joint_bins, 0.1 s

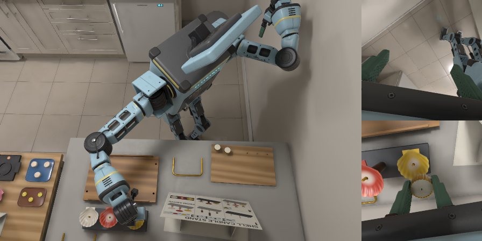R joints 119 92 -98 83 -91 96 -149, 347 -661 197, -1 1 -100, 64 77 0, 35. L joints 117 4 49 131 53 110 34, 130 476 374, -1 0 -100, 0 -100 0, 110. Torso joints 484. Base. Camera 591 -582 1378, -34 30 -89, 69 73 -2

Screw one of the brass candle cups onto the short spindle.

120 127 123 123 130 115 115 67 128 128 128 128 128 128 128 255 128 128 128 128
